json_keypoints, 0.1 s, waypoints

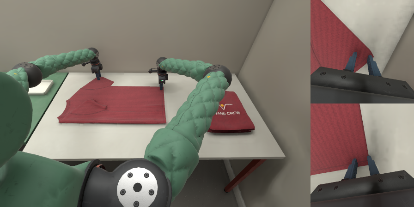R 954 -347 816, 0 0 -100, 100 1 0, 30. L 1075 156 814, 0 0 -100, 100 1 0, 32. Base. Camera -12 -269 1625, 70 -3 -72, -2 -100 2
{"right": {"points": [953.7, -347.6, 935.6, 928.5, -347.4, 815.6, 978.5, -347.0, 815.5]}, "left": {"points": [1075.0, 156.6, 934.4, 1100.6, 156.7, 814.3, 1048.8, 156.2, 814.4]}, "base": [0.0, 0.0, 0.000]}

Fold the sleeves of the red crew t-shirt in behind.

{"right": {"points": [954.1, -347.8, 932.9, 928.5, -347.4, 813.0, 978.5, -346.9, 812.8]}, "left": {"points": [1074.7, 156.8, 932.0, 1100.6, 157.1, 811.9, 1047.8, 156.6, 812.2]}, "base": [0.1, -0.6, 0.000]}
